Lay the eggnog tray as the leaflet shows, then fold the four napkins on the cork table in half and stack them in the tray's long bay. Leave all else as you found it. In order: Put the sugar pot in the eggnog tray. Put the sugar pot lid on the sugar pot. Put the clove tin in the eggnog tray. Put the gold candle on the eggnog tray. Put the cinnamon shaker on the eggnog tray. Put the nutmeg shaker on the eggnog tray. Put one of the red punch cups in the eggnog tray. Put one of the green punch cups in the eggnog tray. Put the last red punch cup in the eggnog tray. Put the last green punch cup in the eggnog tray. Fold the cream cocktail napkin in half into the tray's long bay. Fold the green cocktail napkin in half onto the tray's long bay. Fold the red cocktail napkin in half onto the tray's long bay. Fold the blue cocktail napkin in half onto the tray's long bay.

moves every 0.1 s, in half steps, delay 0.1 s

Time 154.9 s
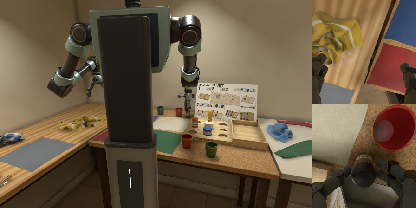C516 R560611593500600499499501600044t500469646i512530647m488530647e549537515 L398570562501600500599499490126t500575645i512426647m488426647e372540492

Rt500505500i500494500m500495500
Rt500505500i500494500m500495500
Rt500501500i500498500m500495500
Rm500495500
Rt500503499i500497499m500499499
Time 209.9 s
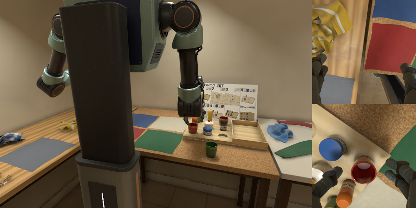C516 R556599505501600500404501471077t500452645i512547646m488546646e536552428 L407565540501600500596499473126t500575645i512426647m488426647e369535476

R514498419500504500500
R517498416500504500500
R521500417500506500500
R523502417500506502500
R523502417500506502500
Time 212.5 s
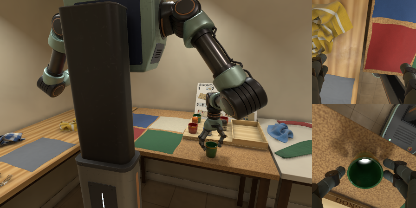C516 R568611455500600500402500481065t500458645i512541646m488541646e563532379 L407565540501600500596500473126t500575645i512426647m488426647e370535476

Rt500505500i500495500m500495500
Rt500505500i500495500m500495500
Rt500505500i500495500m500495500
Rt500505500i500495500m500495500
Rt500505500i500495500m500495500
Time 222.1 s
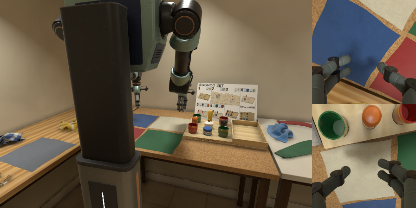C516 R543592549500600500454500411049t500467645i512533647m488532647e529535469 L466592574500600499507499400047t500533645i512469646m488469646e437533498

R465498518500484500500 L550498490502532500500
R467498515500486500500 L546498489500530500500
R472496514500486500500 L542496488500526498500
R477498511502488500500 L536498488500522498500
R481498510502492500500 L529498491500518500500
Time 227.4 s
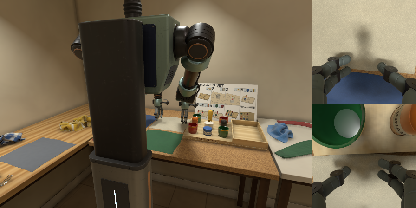C516 R549616554500600500467500406049t500467645i512533647m488532647e538548475 L502616571500600500467500406047t500533645i512469646m488469646e463545502

R499524498 L499524498
R499518498 L499518498
R499512496 L501512496
R499508496 L501508496
R499508496 L499506496
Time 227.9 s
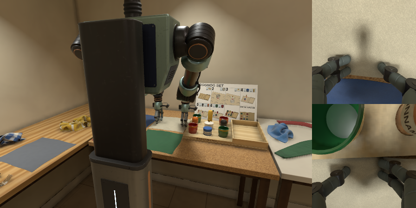C516 R549621554500600501467501406048t500467645i512532646m488532646e539547476 L502621571500600500467500406047t500533645i512469646m488469646e463544504

Li500499501m500499501
R500508498
Li500498501m500498501
hold
Rt500504500i500496501m500496501 Lt500496500i500503500m500503500
Rt500505500 Lt500495500i500505500m500504500
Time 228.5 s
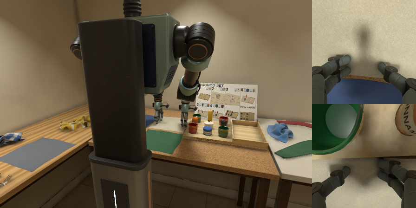C516 R549621554500600500467500406048t500467645i512532646m488532646e539547476 L502621571500600501467501406047t500533645i512469646m488469646e463543504

Rm500495500
R500508498t500505500i500495500m500495500 Lt500495500i500505500m500504500
Rt500505500i500495500m500495500 Lt500495500i500505500m500504500
Rt500505500 Lt500495500m500505500
Rt500505500i500499500m500499500 Lt500495500i500505500
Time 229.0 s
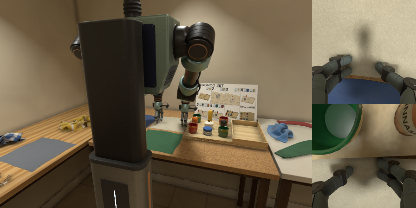C516 R549621553500600500467500406041t500473646i512531647m488530647e539547476 L502621572500600501467501406040t500528645i512471647m488471646e463543505

Rt500505500 Lt500495500i500501500m500505500
Rt500505500 Lt500495500m500505500
Rt500506500i500499500m500499500 Lt500495500m500505500
Rt500506500i500499500m500499500 Lt500494500i500501500m500505500
Rt500504500i500499500m500499500 Lt500494500m500501500
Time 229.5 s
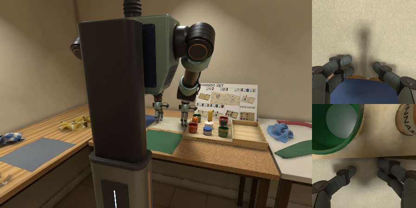C516 R549621554500600500467500406037t500477646i512532647m488532647e539547476 L502621572500600501467501406033t500523646i512471647m488475647e463543505

Rt500507497i500494499m500494499 Lt500494500
Rt500513495i500488498m500489498 Lt500493500
Rt500517493i500485497m500485497 Lt500493499
Lt500492499m500501500
Rt500508497i500487498m500489498 Lt500492499
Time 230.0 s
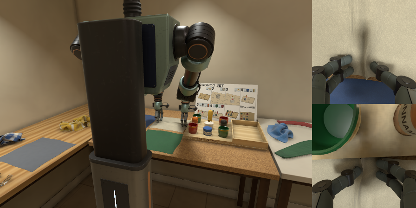C516 R549622553500600500467500406021t500489642i512528646m488526646e539547476 L502621571500600500467500406029t500518647i512471647m488474647e463543505

Rt500505499i500488498m500493499 Lt500493499
Ri500488498m500495499 Lt500493499m500501500
Rt500504499i500489498m500496499 Lt500493499
Rt500504500i500491499m500496500 Lt500493499
Lt500493499
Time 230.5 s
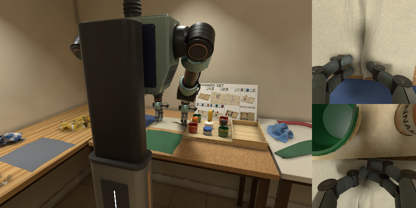C516 R549622553500600500467500406000t500499639i512518644m488514643e539547476 L502621571500600500467500406022t500512646i512472647m488475647e463543505

Rt500503500i500494500m500496500
Rt500504499i500493499m500496499 Lt500493499
Rt500504499i500493499m500496499 Lt500494500
Rt500504499i500493499m500496499
Rt500504499i500494499m500495499 Lt500496498i500503499m500503499
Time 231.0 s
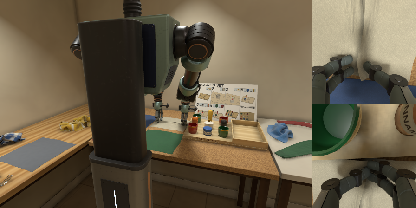C516 R549622553500600500467500406000t500503639i512513644m488511644e539547476 L502621571500600500467500406016t500507646i512472647m488475647e463543505

Rt500504499i500494499 Lt500490495i500509498m500508498
Rt500505498i500493498m500495498 Lt500485492i500513497m500513497
Rm500495498 Lt500486492i500513497m500513497
Rt500504498i500492498 Lt500491495
Lt500495497i500506498m500510497
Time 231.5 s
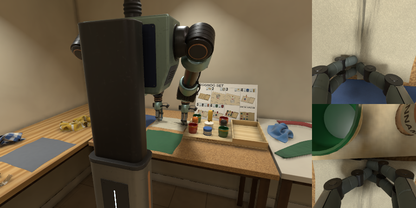C516 R549622554500600500467500406000t500505640i512512644m488509644e539547476 L502622572500600501467501406000t500494640i512482644m488481645e463543505

Rt500504498 Lt500496498i500506499m500508498
Rm500494499
Lt500496498
Rt500505498m500494498 Lt500495498m500508498
Ri500492498
R500502498t500506497i500493498m500493497 L498502493i500506498
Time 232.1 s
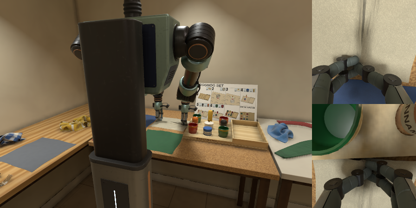C516 R549622554500600500467500406000t500504641i512510644m488509645e539547476 L502622572500600501467501406000t500492640i512483645m488484645e463543505

Ri500493498 Li500507498m500509497
Lt500495497
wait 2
Li500507498
L499502496
hold
R500500498
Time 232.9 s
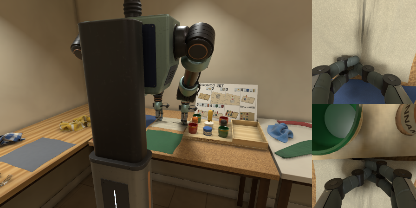C516 R549622554500600500467500406000t500504641i512510644m488509644e539547476 L502622571500600500467500406000t500492640i512484645m488485645e463543504

hold
Rt500507496i500493497
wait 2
R500492498 L498492493
R500482498 L498484493
R499474496 L499476496
R497472495t500506497i500494498m500494498 L501470496i500505498m500508497
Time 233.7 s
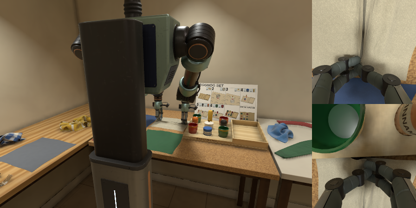C516 R549620554500600500467500406000t500506640i512508644m488508644e538548475 L502620571500600500467500406000t500491640i512486644m488488644e463544503

R497470497 L501468496
R499470498 L499470498
R499472498t500504497i500493497m500493497 L499472498
R499474498 L499474498i500504499
R499480498 L499480498
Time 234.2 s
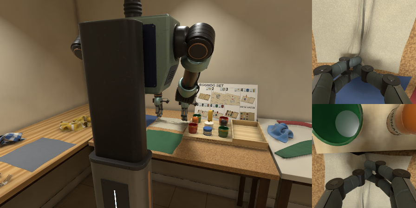C516 R549612554500600501467501406000t500506641i512508644m488507644e537549474 L503612571500600500467500406000t500490639i512488644m488489644e464546501

R499488498 L499488498
Rt500498501i500499500m500499500 Lt500500499
Rt500492504i500504502m500504502
Rt500491503m500505502 Lt500501499
R499500498t500486504i500508502m500508502 L499500498t500509502i500499500m500499500
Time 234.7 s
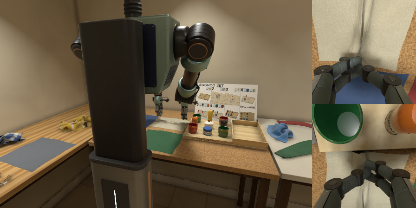C516 R549611554500600501467500406000t500503642i512509645m488508645e536549474 L502610571500600500467500406000t500491639i512488644m488490644e464546501

R499502498t500479504i500513502m500514502 L499502498t500518505i500491502m500491502
R499504498t500477502i500515501m500515501 L499504498t500531506i500486503m500485503
R500504498t500481500 L499504498t500527506m500485503
R500504498t500489500 L499504498t500520502
R500504498 L499504498t500509501m500496500
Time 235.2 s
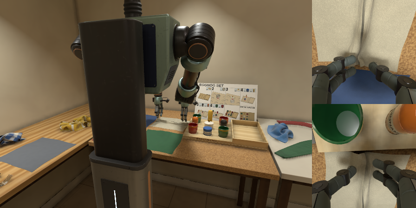C516 R549612554500600500467500406031t500476645i512524647m488524647e537549474 L502612571500600500467500406026t500520645i512477647m488477647e464546501

R499502498 L499502498m500499500
R499502498i500499499m500500499 L499502498
R499504496 L499504498
Rm500499500
R500500498 L499500498
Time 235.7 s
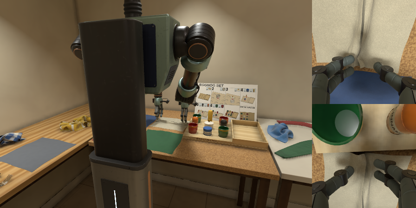C516 R549613553500600500467500406035t500473645i512525646m488525646e537549474 L502613571500600500467500406034t500526646i512475647m488475647e464546501

hold
R499498498
hold
R499500498 L499500498
R497506497 L500506498
R497514495 L502514500
R495522495 L503520503
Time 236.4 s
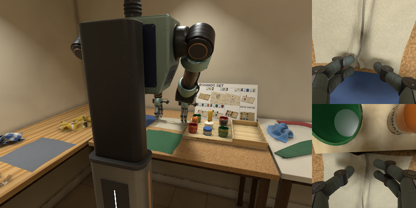C516 R549614554500600501467500406034t500473645i512525646m488525647e537549474 L502614571500600500467500406034t500526646i512475647m488475647e464545502

R495524495 L503522503
R495522495 L503522503
R497516495500502500500 L502518500
R497512495 L500512498
R499506498500500500500 L499508496
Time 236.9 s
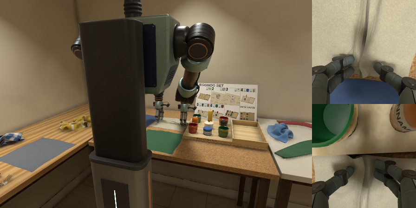C516 R548621553500600500466500406034t500473645i512525646m488525647e537549474 L504620572500600500467500406033t500526646i512475647m488476646e464541506

R499504498 L499504498
hold
Rm500501500
Lm500498500
Rt500505500i500496500m500496500 Lt500495500i500505500m500504500
hold
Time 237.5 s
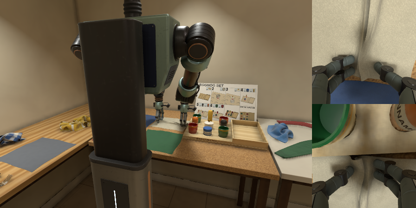C516 R548621553500600500466500406034t500473645i512524646m488525646e537548475 L504621572500600500467500406033t500526646i512476646m488477646e464540507

Lt500495500
Rt500505500i500496501m500495500 Lt500494500i500505500m500504500
Rt500505500i500496501m500499500 Lt500494500i500505500m500504500
Rt500505500i500496500 Li500506500m500504501
Rt500506500i500494500 Lt500494499i500506499m500504500
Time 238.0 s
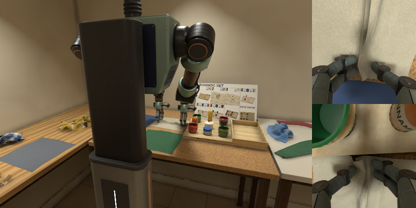C516 R548621552500600500467500406026t500479646i512520647m488523647e537548475 L504621572500600500467500406023t500520646i512479647m488481646e464540507

Rt500506500m500501500 Lt500494499i500506499m500505500
Rt500506500i500499500 Lt500494500i500506500m500506500
Rt500506500 Lt500495500i500505500
Rt500506500 Lt500495500i500505500m500506499
Rt500506500 Lt500495500i500505500m500502499
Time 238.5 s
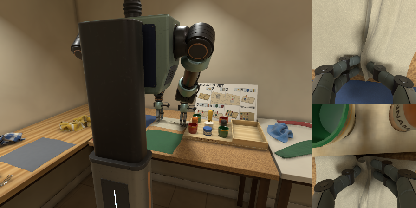C516 R548621553500600500466500406019t500486646i512520647m488524647e537548475 L504621573500600501467501406009t500512646i512486647m488485647e464540507

Rt500507499 Lt500495500i500505500
Rt500504498i500496499m500497499 Lt500495500i500505500
Rt500506497i500494498m500495499 Lt500495500i500506500
Rm500495499 Lt500495500i500502499
Lt500497499i500504499m500502500
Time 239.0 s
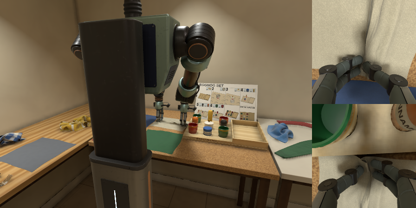C516 R548621553500600500466500406012t500492645i512519646m488522646e537548475 L504621573500600501467501406001t500506646i512490648m488487647e464540507

Lt500494497i500507497m500505499
hold
hold
hold
Ri500499500
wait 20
R500494498 L498498493
R500488498 L498492493
R499484498 L498484493
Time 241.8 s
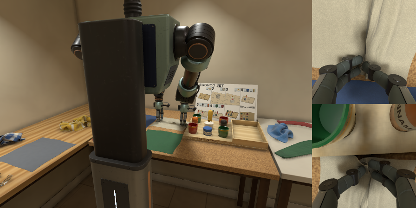C516 R548621553500600500466500406006t500495644i512515646m488520646e537549474 L504621573500600500467500406000t500505646i512490647m488487647e464540507

R497482497i500499500m500499500 L499480496
R499480498 L499480496
R499480498m500499500 L499480496
R500482498t500501500 L499480498
R500482498t500501502i500498501m500497501 L499482498
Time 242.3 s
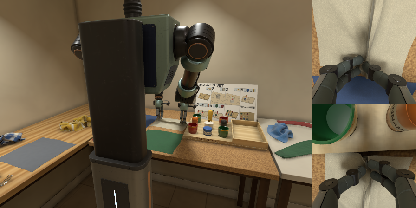C516 R547617553500600500467500406004t500495644i512514645m488519646e536549474 L504617572500600500467500406000t500505646i512491647m488487647e464543505

R500482498m500497501 L499482498
R499482498t500499502i500497501m500497501 L499480498
R499484498i500496500m500495500 L499482498
R499488496t500499500i500495500m500495500 L499486498
Ri500495500m500494500 L499492498
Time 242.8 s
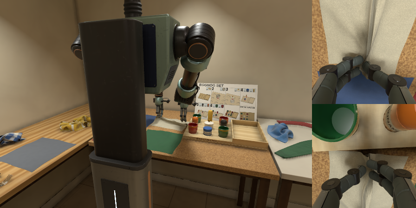C516 R548613553500600500466500406001t500495646i512512647m488515647e536549474 L504613572500600500467500406000t500505646i512491647m488487647e464543503

R500496498i500495500m500495500
R499498498i500495500m500494500
Rm500494500
Rt500502499i500499499m500499499
Rt500505498i500497498m500497498
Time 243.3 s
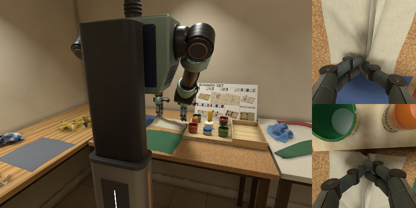C516 R547612552500600500466500406000t500495646i512505647m488507647e535550473 L504612572500600500467500406000t500505646i512491647m488487647e464543503

Rt500506497i500496498m500497498
R500498498t500505498m500497499
Rt500502499i500498500m500499500
hold
Ri500498499
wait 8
R499496498
hold
hold
hold
